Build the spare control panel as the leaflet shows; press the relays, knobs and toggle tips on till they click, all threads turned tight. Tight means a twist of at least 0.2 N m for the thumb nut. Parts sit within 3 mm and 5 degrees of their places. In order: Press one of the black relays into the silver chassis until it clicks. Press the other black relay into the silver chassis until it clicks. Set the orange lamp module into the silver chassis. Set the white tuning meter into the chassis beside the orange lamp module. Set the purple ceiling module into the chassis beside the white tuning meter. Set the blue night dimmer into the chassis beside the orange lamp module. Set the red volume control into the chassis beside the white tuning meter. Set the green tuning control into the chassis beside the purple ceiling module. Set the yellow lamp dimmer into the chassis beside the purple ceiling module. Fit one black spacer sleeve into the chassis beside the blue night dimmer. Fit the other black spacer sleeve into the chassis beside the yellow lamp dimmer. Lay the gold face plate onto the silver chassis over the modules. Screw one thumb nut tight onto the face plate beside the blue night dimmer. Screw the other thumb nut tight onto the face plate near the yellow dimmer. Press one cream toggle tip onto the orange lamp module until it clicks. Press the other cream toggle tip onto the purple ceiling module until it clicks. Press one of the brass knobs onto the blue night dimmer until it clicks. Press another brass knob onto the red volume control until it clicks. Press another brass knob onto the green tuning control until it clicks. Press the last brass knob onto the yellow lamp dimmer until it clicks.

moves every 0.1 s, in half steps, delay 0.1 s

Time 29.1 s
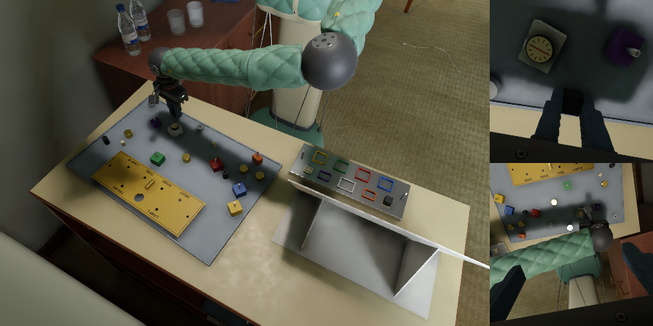C555 R446579412500600500415500553110e385540522 L442701440500600500420500560020e550602387

L510442498
L519452493
L530460486
L544468478
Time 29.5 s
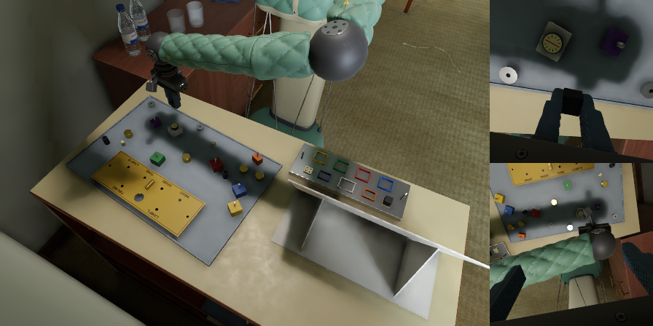C555 R446579412500600500415500553110e385540522 L444691439500600500420500560020e552597385

L555476474
L568482468500498500500e560488481
L579488461500496500500e570488480
L590492455500496500500e590496477
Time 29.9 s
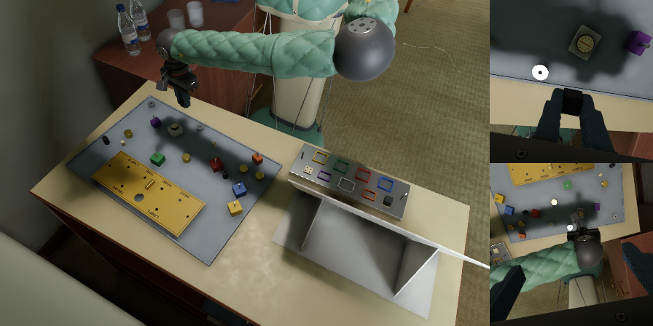C555 R446579412500600500415500553110e385540522 L457686432499600500420500559020e568591380

L600498452500496498500e600502479
L604498451500496498500e602498483
L605498449500494500500e607496488
L603498449500494500500e608500492
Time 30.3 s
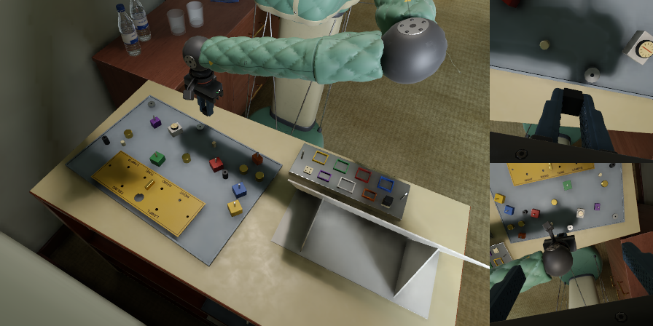C555 R446579412500600500415500553110e385541522 L477685422500600500418500557020e591590376

L605496447500494500500e612498497
L603498449500496498500e609502500
L603496449500496500500e610502509
L605498449500494500500e611498513
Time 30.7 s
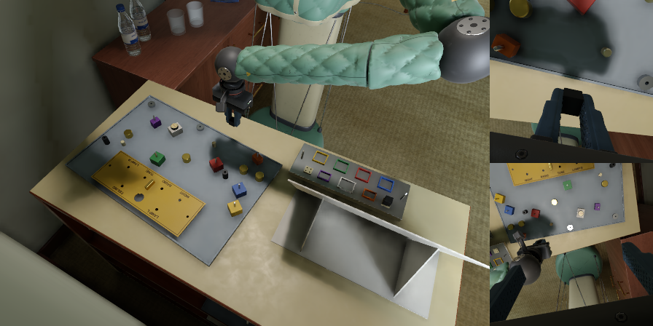C555 R446579412500600500415500553110e385540522 L499685411500600500416500554020e617589376

L603498449e605496518
L603498449498496498500
L603498449498494498500
L600496452500494500500e600500531
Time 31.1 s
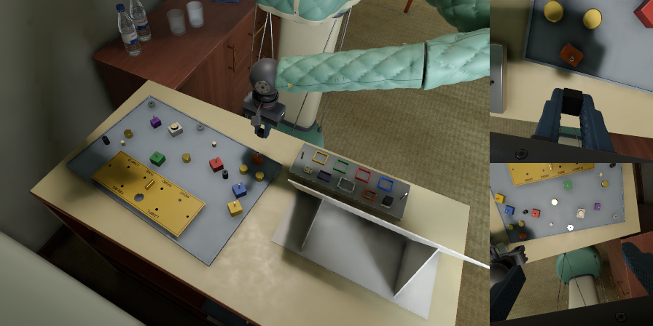C555 R446579412500600500415500553110e385541522 L519685400499600500414500551020e636588380

L600498452500496500500e598498535
L590500455500496500500e584504533
Re504504486 L579504461e566508530
L564510467498498498500
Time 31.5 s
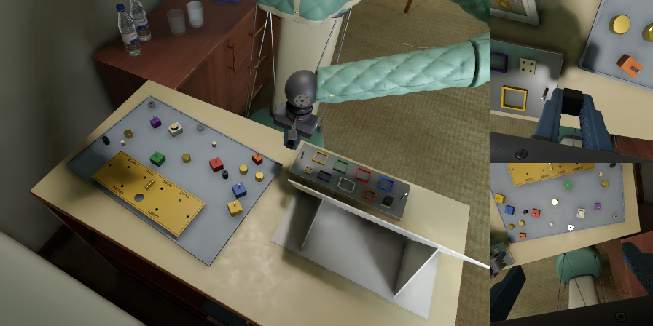C555 R447579412500600500415500553110e385540522 L539686390499600500412499548020e659588387

L552520476
L539526482
L528534488
L515542494
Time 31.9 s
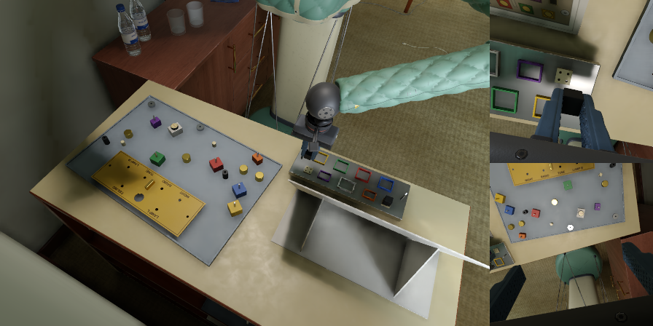C555 R446579412500600500415500553110e385540522 L551690384500600500412500547020e669589392

L506548499e481516489
L502542502
L500526502
L500510502
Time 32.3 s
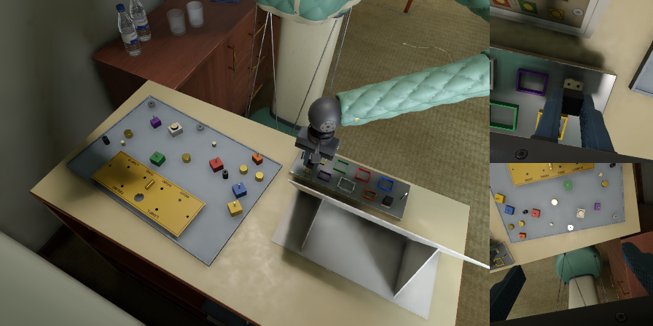C555 R446579412500600500415500553110e385540522 L553700383500600500412500547020e668592392

hold
hold
hold
hold
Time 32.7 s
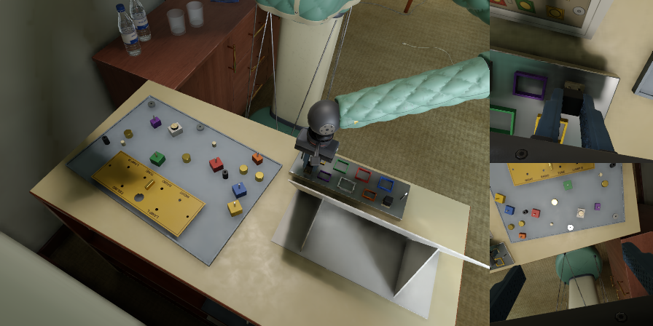C555 R446579412500600500415500553110e385540522 L553701383500600499412500547020e668593392

L500498502
L497498504
hold
L497498504
hold
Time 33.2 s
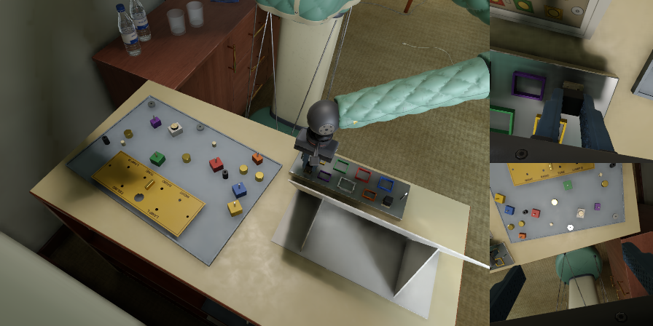C555 R446579412500600500415500553110e385540522 L552702383500600499412500547020e667593392

hold
L500496502
hold
L499498504
L499500504
L499502504
L500504502
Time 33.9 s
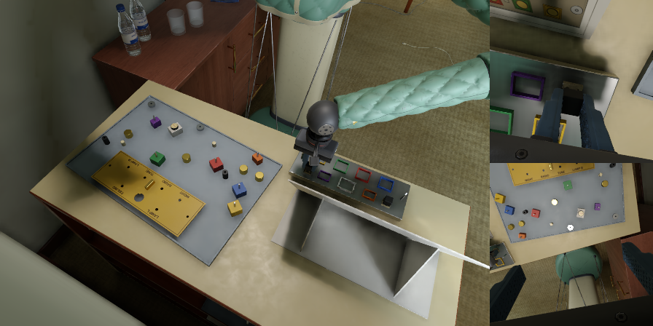C555 R446579412500600500415500553110e385540522 L552702383500600499412500547020e667593392

L500506502
L500508502
L500510502
L500514502
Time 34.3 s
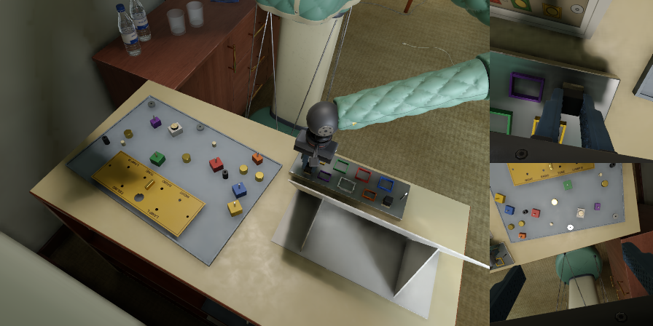C555 R446579412500600500415500553110e385540522 L553703383500600499412500547020e667594392

L500518502
L500518502
L500520502
hold
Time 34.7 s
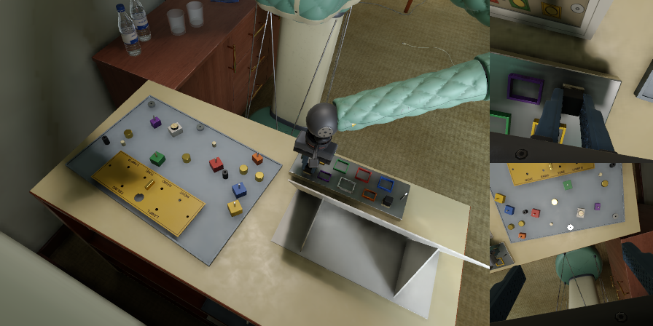C555 R446579412500600500415500553110e385540522 L553704383500600500412500547020e666595391

L500518502
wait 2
L500510502
L500502502
L500498502
